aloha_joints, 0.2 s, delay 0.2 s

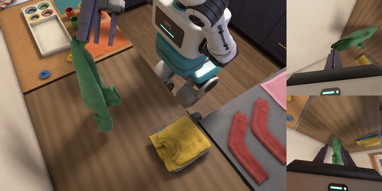R joints 123 51 -84 124 100 -65 42, 430 -60 251, 51 50 -70, -66 75 6, 53. L joints 147 2 -103 54 -90 109 -17, 534 132 473, 62 46 -63, -51 -38 -77, 4. Torso joints 215. Base. Camera 602 531 808, -27 -44 -86, -85 53 -1
[2.571, 0.028, -1.804, 0.939, -1.573, 1.894, -0.294, 0.03, 2.147, 0.888, -1.474, 2.167, 1.740, -1.140, 0.725, 0.41, 0.215, 0.000, 0.000, 0.000]

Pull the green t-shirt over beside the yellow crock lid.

[2.561, -0.052, -1.934, 0.857, -1.521, 1.916, -0.221, 0.00, 2.068, 0.905, -1.504, 2.267, 1.441, -0.933, 0.838, 0.39, 0.216, 0.000, 0.000, 0.000]
